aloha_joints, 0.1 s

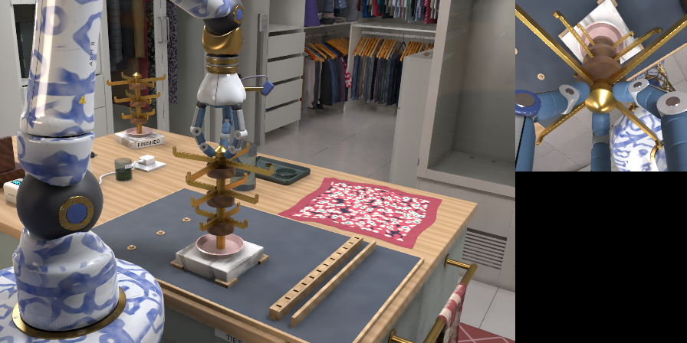R joints 15 3 15 111 0 66 157, 426 0 259, 0 1 -100, -92 -39 -1, 24, tips 0 -20 146, 17 10 146, -17 9 146. Torso joints 592. Base. Camera -376 -604 572, 79 51 -34, 55 -83 3
[0.266, 0.056, 0.270, 1.930, -0.006, 1.155, 2.747, 0.17, 0.000, -0.020, 0.146, 0.017, 0.010, 0.146, -0.017, 0.009, 0.146, 0.592, 0.000, 0.000, 0.000]

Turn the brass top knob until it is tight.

[0.262, 0.053, 0.266, 1.930, -0.005, 1.156, 2.842, 0.06, 0.000, -0.009, 0.140, 0.001, 0.002, 0.138, -0.002, -0.001, 0.137, 0.592, 0.000, 0.000, 0.000]
